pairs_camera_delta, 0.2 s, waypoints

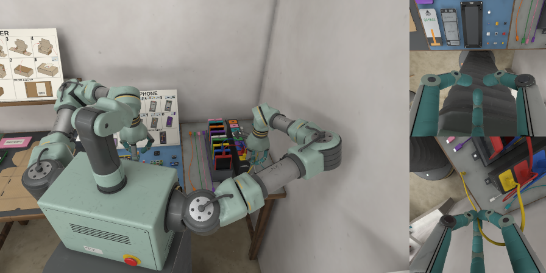R 207 103 1112, -2 76 65, 80 -37 46, 2, tips 0 -9 147, 8 4 146, -9 5 146. L -243 66 973, -2 75 66, 81 -37 45, 22, tips 0 19 133, 16 -10 133, -16 -9 133. Base. Camera 1002, 2 -75 -66

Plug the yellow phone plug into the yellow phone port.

R: position x=+32 y=+15 z=+22 rotation rx=+0.1 ry=+0.2 rz=-0.1 grip=-2 thumb thumb_x=+0 thumb_y=+0 thumb_z=+0 index index_x=-1 index_y=-1 index_z=-1 middle middle_x=+1 middle_y=-1 middle_z=-1 | L: position x=+0 y=+0 z=+0 rotation rx=+0.0 ry=+0.0 rz=+0.0 grip=-1 index index_x=+0 index_y=+0 index_z=+0 middle middle_x=+0 middle_y=+0 middle_z=+0 | base forward=+0 left=+0 turn_left=+0.0
